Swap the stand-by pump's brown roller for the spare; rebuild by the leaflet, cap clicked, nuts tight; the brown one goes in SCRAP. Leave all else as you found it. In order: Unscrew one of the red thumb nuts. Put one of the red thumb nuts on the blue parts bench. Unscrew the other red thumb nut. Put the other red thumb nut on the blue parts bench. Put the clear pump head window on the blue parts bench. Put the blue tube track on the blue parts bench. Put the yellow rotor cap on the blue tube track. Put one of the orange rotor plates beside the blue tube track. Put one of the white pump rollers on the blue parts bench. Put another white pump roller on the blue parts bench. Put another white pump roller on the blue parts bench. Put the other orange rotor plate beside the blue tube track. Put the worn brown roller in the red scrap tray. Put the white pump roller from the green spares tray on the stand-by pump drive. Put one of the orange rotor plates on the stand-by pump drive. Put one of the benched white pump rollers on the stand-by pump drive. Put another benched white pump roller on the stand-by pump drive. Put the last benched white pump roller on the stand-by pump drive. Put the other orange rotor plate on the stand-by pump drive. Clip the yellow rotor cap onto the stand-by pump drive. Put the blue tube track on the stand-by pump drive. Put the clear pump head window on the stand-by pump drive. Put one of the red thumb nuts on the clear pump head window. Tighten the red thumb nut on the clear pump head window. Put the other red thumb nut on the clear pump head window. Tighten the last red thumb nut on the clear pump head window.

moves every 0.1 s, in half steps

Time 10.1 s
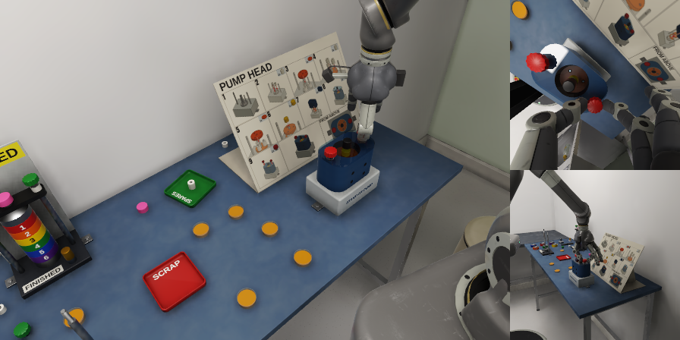C543 R550636427501600504512496599023t500476675i530594676m500522678r470594676e566502351

R501498498500400500500i500503499r500502499
R501498498500400500500r500502499
R501498498499398502500i500502499m500492498r500503499
R500498500497398500500i500503499m500493498r500503499
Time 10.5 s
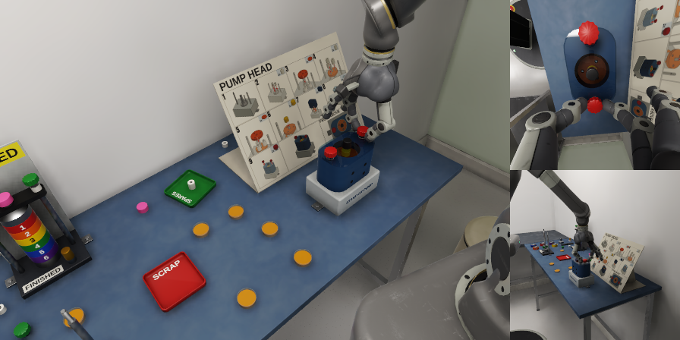C543 R550636426498600503439496579023t500475676i530597675m500522678r470597675e573503352

R500498500500404500500t500503499i500502499m500494498
R500498500500422500500t500501499i500499500m500498499r500499500
R500498500500448500500t500499500i500498501m500501500r500498501
R500500500500492500500t500498500m500502500
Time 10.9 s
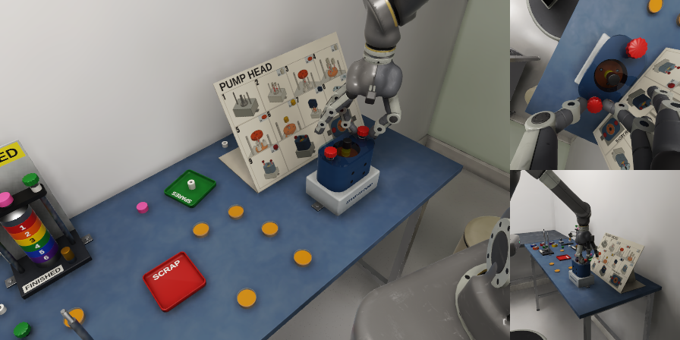C543 R550636427497600501406497534024t500475676i530598675m500522678r470598675e578504354

R500500500500534500500t500497500m500503500
R498498499500570500500t500496500m500503500r500499500
R500498500500592500500t500498500i500508496m500503500r500507496
R500500500500600500500t500499500i500517490r500517490e472492494
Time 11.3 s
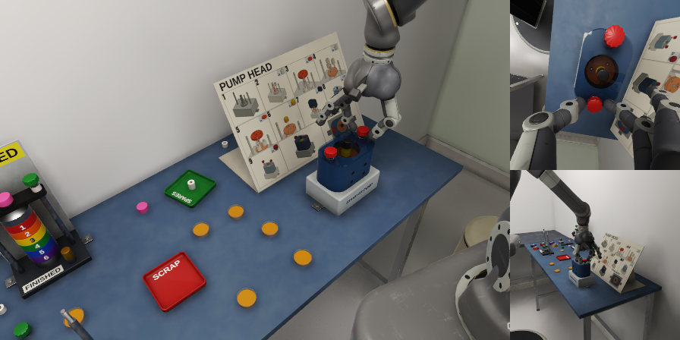C543 R550636427497600502429497571032t500471676i530599675m500526679r470598675e574503353

R498500499500602500500i500516490r500517490
R500500500500602500500i500516489r500515490
R498500499500600500500i500512491r500512491
R498500499500602500500i500509493r500510492
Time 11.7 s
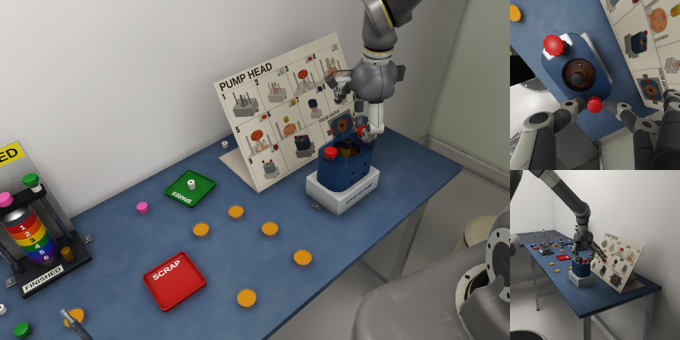C543 R550636427499600503490497599033t500471676i530617663m500527679r470616664e567502351

R500500500500604500500i500505496
R500500500498604499500
R500500500498604499500i500501499r500502499e472502501
R500500500501606498500
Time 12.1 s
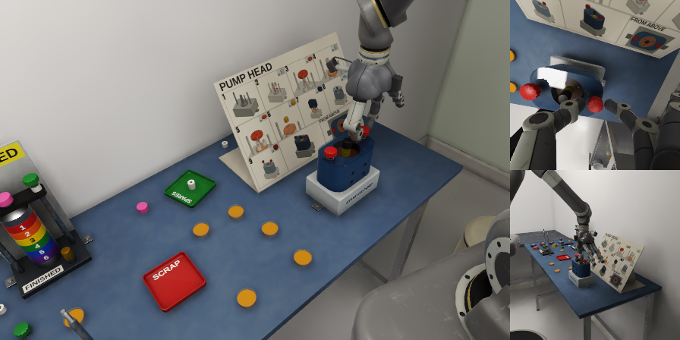C543 R550636426502600502565497576033t500471676i530624657m500527679r470624657e560502351

R500500500501606498500
R500500500500608500500i500502498
R499500502500610500500
R500500500500610500500
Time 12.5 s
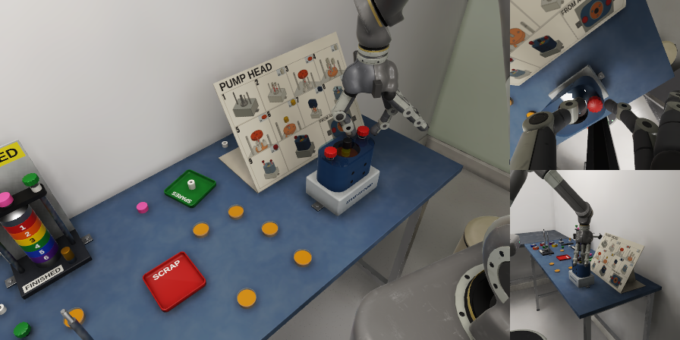C543 R550636426503600500600497503033t500471676i530623659m500527679r470625657e552503352

R500500500500612500500
R500500500501614498500e473508502
R500500500500614497500
R502500501500616500500
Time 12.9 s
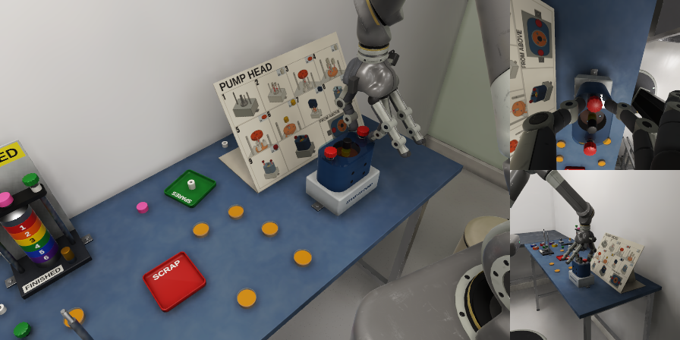C543 R550636426502600497558496418033t500471676i530623659m500527679r470625657e546504352

R502500501500600500500t500501500i500502498m500497499
R500500500500572500500t500510497i500500499m500483495r500498502
R500500500t500503500i500502498m500496500r500500499
R500500500500486500500t500509497i500502498m500487496r500499501
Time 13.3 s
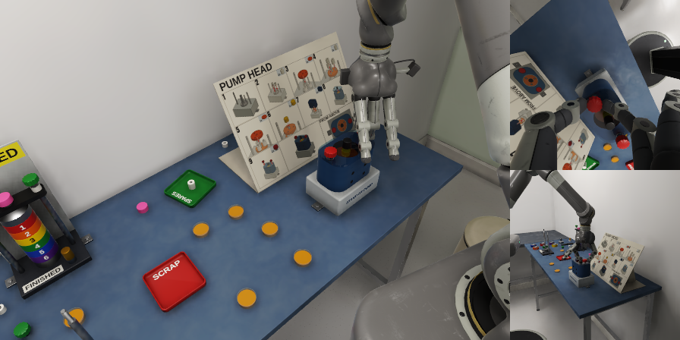C543 R550636427500600497506497400024t500475675i530620661m500521677r470624658e541506352

R500498500500442500500t500519493i500499500m500472487r500496504
R500500500500406500500t500526489i500495504m500462480r500493505
R500498500500388500500t500522491i500493505m500466483r500491507
R500498500500384500500i500495504m500468485r500492506e538490499
